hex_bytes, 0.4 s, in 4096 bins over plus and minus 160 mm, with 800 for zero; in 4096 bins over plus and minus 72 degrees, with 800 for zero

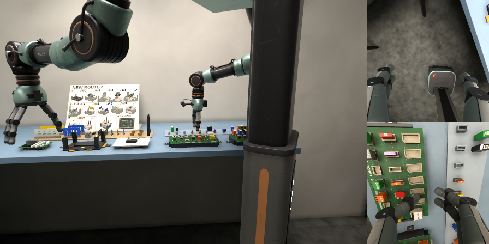R 66 264 1100, -1 99 14, -5 -14 99, 28, tips 0 -25 146, 12 21 147, -12 20 147. L -459 178 678, 0 100 0, 49 0 87, 126, tips 0 75 145, 12 -74 147, -12 -74 147. Base. Camera 334, 0 21 98, 100 1 0

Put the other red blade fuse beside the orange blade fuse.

800800800800800800E018008527EF8007E57F68007E67F6800800800800800800000800800800800800800800800800800800800
